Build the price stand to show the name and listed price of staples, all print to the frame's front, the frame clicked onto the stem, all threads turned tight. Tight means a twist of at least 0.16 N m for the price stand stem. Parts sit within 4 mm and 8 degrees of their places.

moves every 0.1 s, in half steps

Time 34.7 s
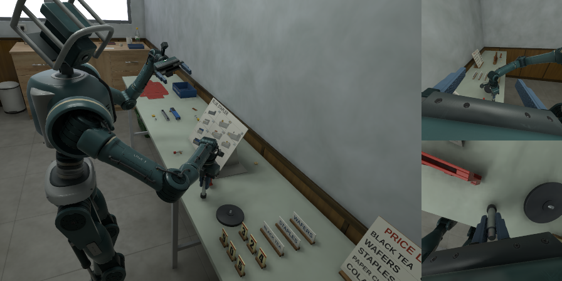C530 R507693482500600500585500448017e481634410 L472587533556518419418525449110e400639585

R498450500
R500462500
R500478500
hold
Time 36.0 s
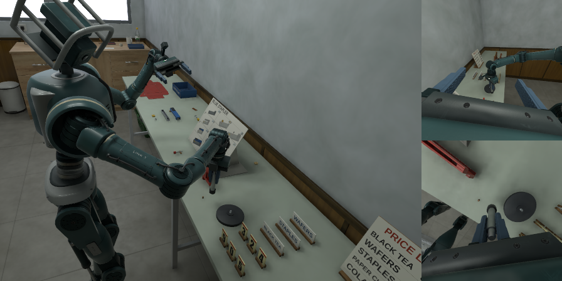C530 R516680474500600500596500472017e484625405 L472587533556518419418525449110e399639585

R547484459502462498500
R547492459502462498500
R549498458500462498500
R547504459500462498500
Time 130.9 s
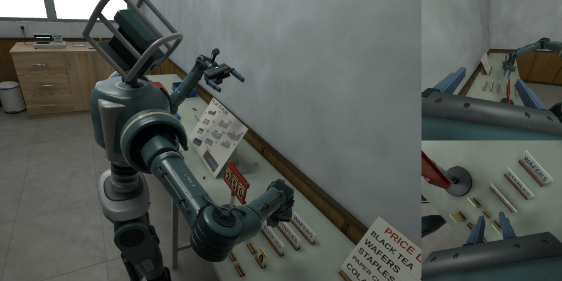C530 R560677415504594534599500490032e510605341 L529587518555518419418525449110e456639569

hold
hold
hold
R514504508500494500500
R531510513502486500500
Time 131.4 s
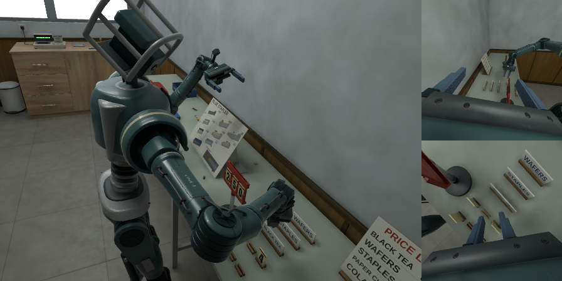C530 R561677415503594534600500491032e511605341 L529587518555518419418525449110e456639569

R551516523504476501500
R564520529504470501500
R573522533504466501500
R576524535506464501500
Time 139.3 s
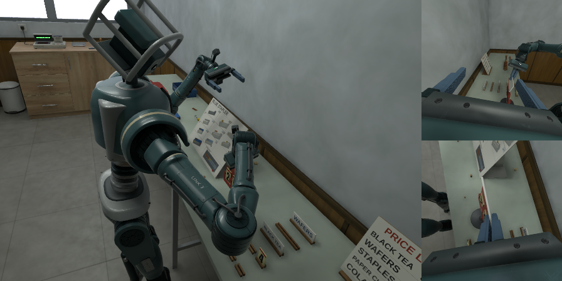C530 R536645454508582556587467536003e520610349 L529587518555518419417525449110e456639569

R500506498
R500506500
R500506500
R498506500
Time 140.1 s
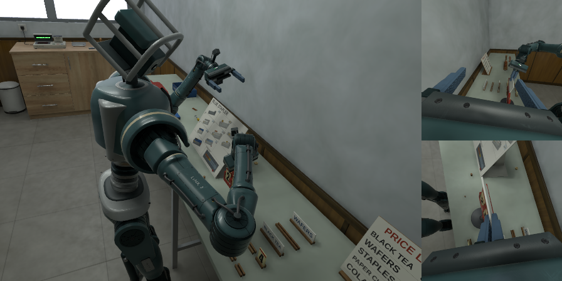C530 R536646453506583556588469536003e519610348 L529587518555518419417525449110e456639569

R506502499492498522500
R506502497492498522500
R508502497492500522500
R508502499491500520500e520502519
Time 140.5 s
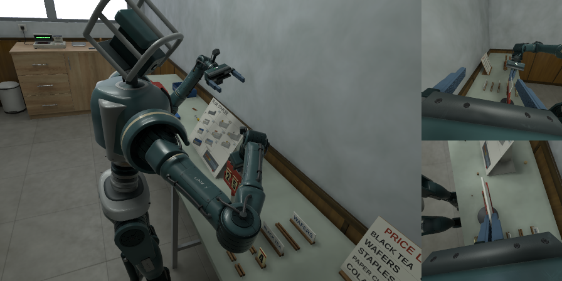C530 R538647453493586550591485539003e523613352 L529587518555518419417525449110e456639569

R506502501491498518500
R504504501491498518500
R504506501493500516500
R504508501494500509500
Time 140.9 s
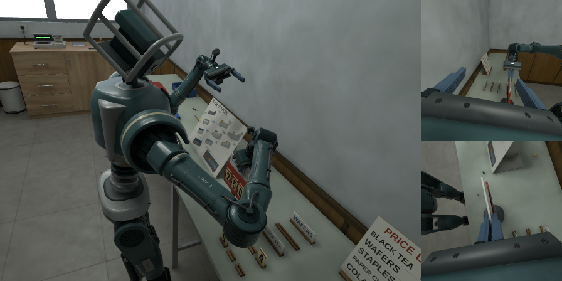C530 R538648453481587545592499540003e527614357 L529587518555518419417525449110e457639569

R502506502494500503500
R500506502494500499500
R501506504493500497500
R499506504493500495500
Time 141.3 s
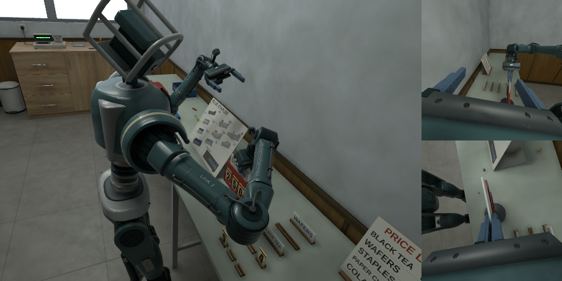C530 R539649453480589541592502540003e529614359 L529587518555518419418525449110e457639569

hold
R500502502498500498500
R500500500
hold
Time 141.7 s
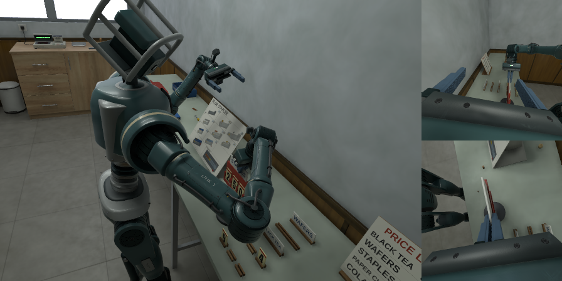C530 R538650454482590539592501540003e530615360 L529587518555518419417525449110e457639569

hold
R500500500500500500533
hold
hold
hold
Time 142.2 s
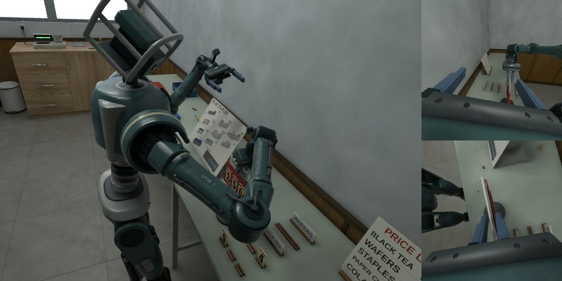C530 R539650454482590539592501540018e530615360 L529587518555518419417525449110e457639569

hold
hold
R502496498
R503488495
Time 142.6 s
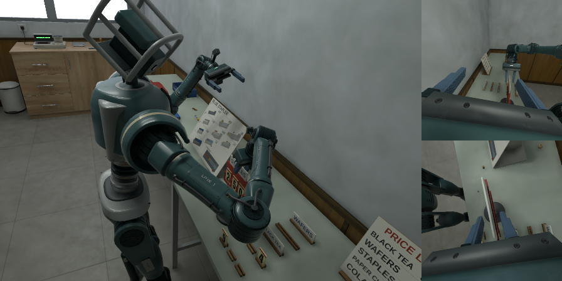C530 R539649454482590539592501540036e530615360 L529587518555518419417525449110e457639569

R504472489
R507456482
R508442478
R508430478
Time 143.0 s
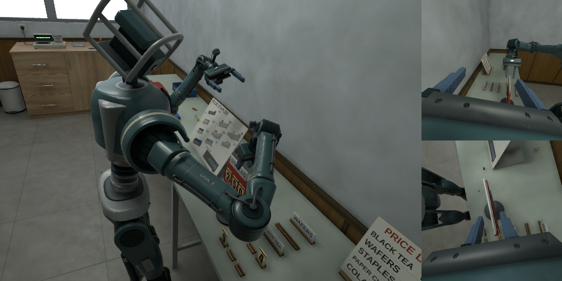C530 R540641450482590539592501540036e530611359 L529587518555518419417525449110e457639569

R507434482
R504450489
R501470496
R500486500
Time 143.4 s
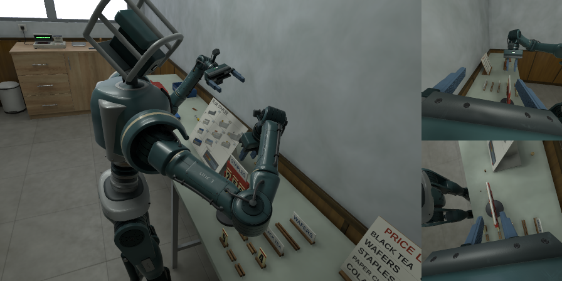C530 R541630448482590539592501540036e531608359 L529587518555518419417525449110e457639569

hold
hold
hold
hold
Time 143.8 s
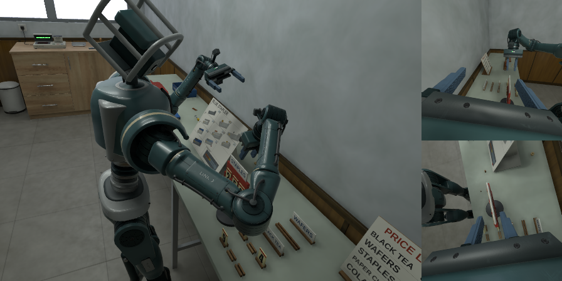C530 R541630448482591538592501540036e531608359 L529587518555518419417525449110e457639569

hold
hold
hold
hold
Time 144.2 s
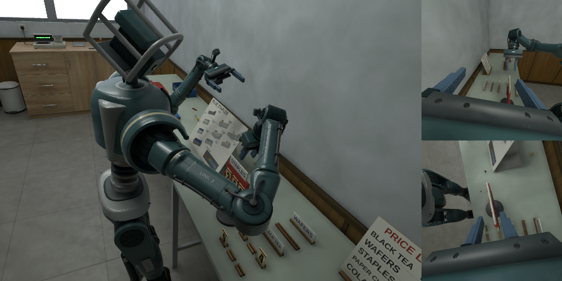C530 R541630448482591538592501540036e531608359 L529587518555518419417525449110e457639569

done
